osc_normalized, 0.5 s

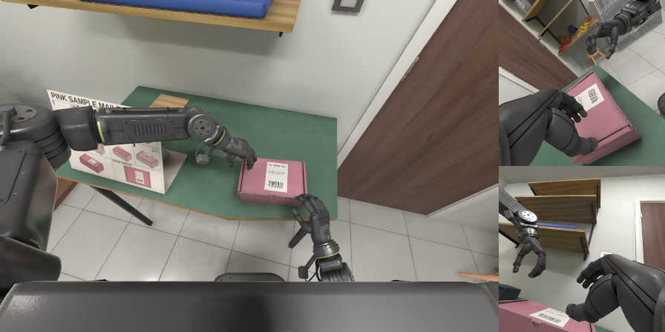R 337 -137 915, 80 47 -37, 49 -15 86, 34, tips 13 16 105, 18 63 105, 4 63 105, -10 63 102, -23 65 91. L 460 27 932, 0 0 -100, -4 100 0, 34, tips 13 -16 105, 18 -63 105, 3 -63 105, -10 -63 102, -23 -65 92. Base. Head 0 56. Camera 123 0 1438, 56 0 -83, 0 -100 0

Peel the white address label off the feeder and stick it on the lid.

done
